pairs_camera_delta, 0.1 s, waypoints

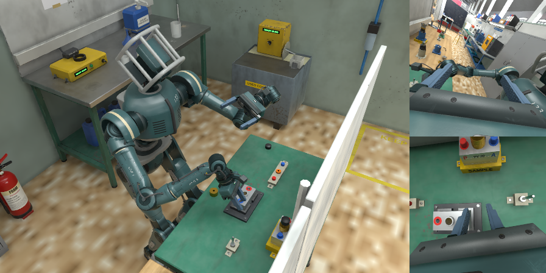R 146 265 1336, 47 79 40, -37 59 -72, 38. L 109 -79 1292, -80 44 -40, -59 -69 41, 110. Base. Camera 2007, -3 -78 -63

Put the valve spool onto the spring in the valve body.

R: position x=-13 y=+11 z=-26 rotation rx=-0.2 ry=+3.1 rz=+2.0 | L: position x=+0 y=+0 z=+0 | base forward=+0 left=+0 turn_left=+0.0
